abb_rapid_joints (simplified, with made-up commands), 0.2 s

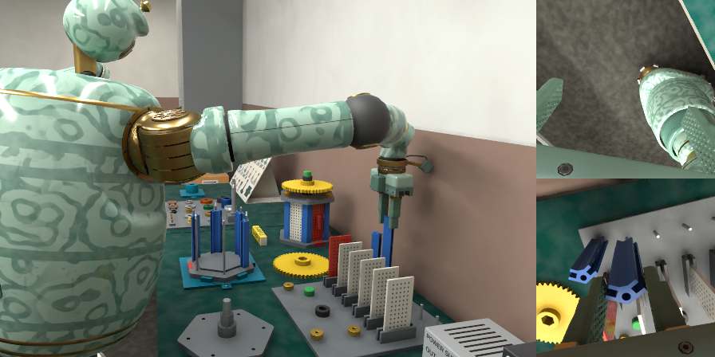R joints 115 51 -117 67 133 -95 80, 582 -438 186, 0 -1 -100, -63 -77 0, 34. L joints 149 80 -118 118 156 -133 87, 382 399 323, 0 1 -100, 0 -100 -1, 110. Torso joints 270. Base. Camera -400 -737 487, 82 54 -20, 55 -83 1
T_ROB_R: MoveAbsJ [114.7,51.4,-116.7,67.0,132.6,-95.0,80.1], v10, fine, tool0;
T_ROB_R: g_MoveTo 33.8;
T_ROB_L: MoveAbsJ [149.4,80.1,-117.6,117.8,155.6,-133.1,86.9], v10, fine, tool0;
T_ROB_L: g_MoveTo 110.0;
Set_torso [270.3];
Set_base [0.0,0.0,0.0];

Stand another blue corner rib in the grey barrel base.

T_ROB_R: MoveAbsJ [119.6,51.2,-116.1,66.6,136.8,-102.4,83.1], v300, fine, tool0;
T_ROB_R: g_MoveTo 29.8;
